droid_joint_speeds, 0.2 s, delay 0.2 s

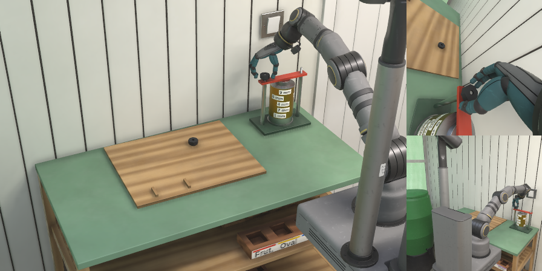R joints -1 49 -18 45 48 74 -72, 637 29 197, 0 -1 -100, 58 81 -1, 41, tips 12 13 104, 18 66 105, 3 66 105. Torso joints 575. Base. Camera -918 964 1096, 77 -36 -53, -42 -91 -1

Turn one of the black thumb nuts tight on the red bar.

[-0.02, -0.09, 0.00, 0.17, 0.02, -0.11, 0.00, 0.52, -0.001, 0.012, 0.000, 0.000, -0.009, 0.000, 0.000, -0.007, 0.000, 0.000, 0.000, 0.000, 0.00]
